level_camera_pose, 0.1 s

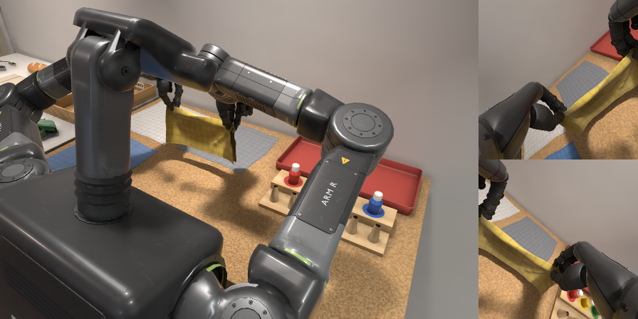R -9 402 746, 4 100 8, 44 -9 89, 0, tips 20 42 123, 23 56 126, 5 46 125, -10 43 56, -22 42 51. L -173 402 852, 5 100 7, -62 9 -78, 0, tips 15 -41 123, 25 -51 126, 6 -54 124, -10 -43 56, -22 -41 51. Base. Camera 1380, 2 56 83, 100 -3 0
R498600437504600508544491589000t500500500i500500500m500500500r500500500l500500500 L457601463505600507438509422000t500500500i500500500m500500500r500500500l500500500 B500500500

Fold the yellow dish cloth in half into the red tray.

R499601438t497509497i499493498m500495497l501499500 L458601465t501490496i496511496m500504498l501501500
